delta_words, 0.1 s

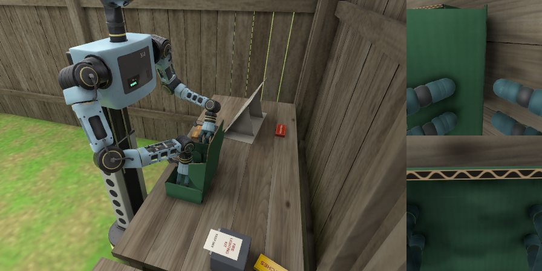R -81 793 787, 0 100 0, 33 0 95, 112, tips 19 -66 131, 19 65 131, -19 66 131, -19 -66 131. L 5 725 970, -19 80 -57, 26 60 75, 32, tips 19 24 109, 19 -24 109, -19 -24 108, -19 24 109. Base. Camera 808, 0 56 83, 100 1 0

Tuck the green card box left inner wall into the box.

R left 2 down 8 near 1 tipaway 0 close 11t500505501i500494503m500496501r500508503 L left 12 down 2 near 38 tipnear 3 tipleft 1 open 1t500500500i500500501m500500501r500500500 B500500500
